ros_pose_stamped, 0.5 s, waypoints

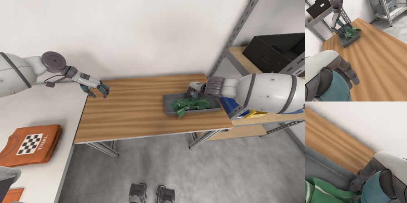R 664 -196 835, -3 -1 -100, 98 20 -3, 0, tips 21 45 152, 33 61 154, 6 60 152. L 547 388 915, 1 0 -100, -20 98 -1, 45, tips 21 -25 153, 30 -90 154, 6 -90 154. Camera 186 9 1433, 57 7 -82, 13 -99 0
right_pose: {position: {x: 0.6644, y: -0.1961, z: 0.8350}, orientation: {x: -0.634, y: -0.773, z: 0.012, w: 0.009}}
right_gripper: {position: 0.0000}
right_thumb: {thumb_x: 0.0208, thumb_y: 0.0455, thumb_z: 0.1521}
right_index: {index_x: 0.0330, index_y: 0.0612, index_z: 0.1536}
right_middle: {middle_x: 0.0057, middle_y: 0.0595, middle_z: 0.1523}
left_pose: {position: {x: 0.5473, y: 0.3878, z: 0.9148}, orientation: {x: -0.099, y: 0.995, z: -0.002, w: 0.003}}
left_gripper: {position: 0.0445}
left_thumb: {thumb_x: 0.0212, thumb_y: -0.0253, thumb_z: 0.1534}
left_index: {index_x: 0.0299, index_y: -0.0903, index_z: 0.1544}
left_middle: {middle_x: 0.0060, middle_y: -0.0902, middle_z: 0.1544}

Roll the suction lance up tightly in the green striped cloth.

right_pose: {position: {x: 0.6724, y: -0.1941, z: 0.8280}, orientation: {x: -0.634, y: -0.772, z: -0.040, w: -0.030}}
right_thumb: {thumb_x: 0.0247, thumb_y: 0.0709, thumb_z: 0.1432}
right_index: {index_x: 0.0292, index_y: 0.0457, index_z: 0.1468}
right_middle: {middle_x: 0.0062, middle_y: 0.0545, middle_z: 0.1497}
left_pose: {position: {x: 0.5478, y: 0.3870, z: 0.9143}, orientation: {x: -0.099, y: 0.995, z: -0.006, w: -0.003}}
left_gripper: {position: 0.0449}
left_thumb: {thumb_x: 0.0209, thumb_y: -0.0253, thumb_z: 0.1536}
left_index: {index_x: 0.0297, index_y: -0.0911, index_z: 0.1546}
left_middle: {middle_x: 0.0059, middle_y: -0.0902, middle_z: 0.1545}
